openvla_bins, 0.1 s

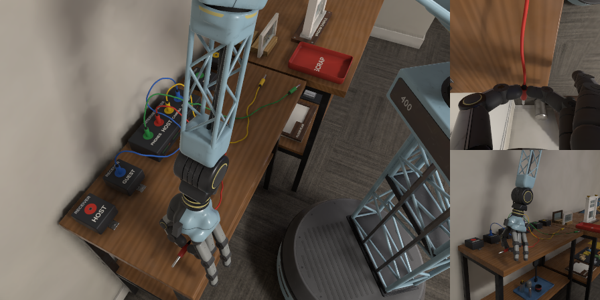R -94 240 811, -18 75 63, 84 45 -30, 6, tips 0 -17 157, 30 99 174, 0 12 160, -30 100 174. Base. Camera 856, 0 -59 -81

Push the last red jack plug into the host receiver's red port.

122 117 117 145 123 122 0 128 128 127 128 128 128 128 127 127 128 128 128 128 128 128
